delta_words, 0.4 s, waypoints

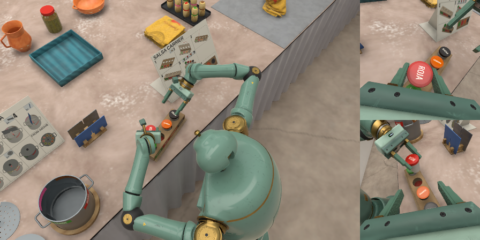R -42 1189 825, -56 64 -52, -68 0 73, 85. L -138 1232 720, 1 65 76, 100 0 -1, 53. Base. Camera 1374, 0 85 53, 100 0 0

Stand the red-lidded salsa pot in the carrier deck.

R right 0 L right 36 down 39 away 22 tipaway 0 close 8 B500500500
